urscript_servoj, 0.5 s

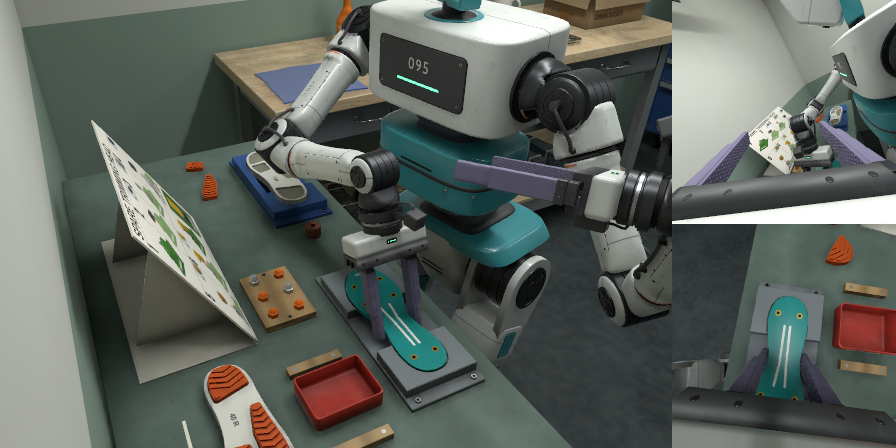R joints 58 -6 -76 92 -126 87 11, 353 184 25, 7 33 -94, 98 -21 0, 57. L joints 6 34 52 122 -50 100 -51, 307 279 338, 31 -95 -7, -89 -27 -36, 128. Torso joints 378. Base. Camera 873 688 702, -51 -65 -55, -78 62 -1
servoj([1.0141, -0.1000, -1.3212, 1.6098, -2.2018, 1.5218, 0.1929]) # right
rq_move(141) # right
servoj([0.1059, 0.5890, 0.9115, 2.1236, -0.8763, 1.7463, -0.8984]) # left
rq_move(0) # left
set_torso([0.378])
set_base([0.000, 0.000, 0.0000])

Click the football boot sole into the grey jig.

servoj([1.0184, -0.0996, -1.3162, 1.6132, -2.1968, 1.5288, 0.1938]) # right
rq_move(99) # right
servoj([0.1043, 0.5863, 0.9116, 2.1223, -0.8777, 1.7484, -0.9016]) # left
set_base([0.000, 0.000, -0.0002])
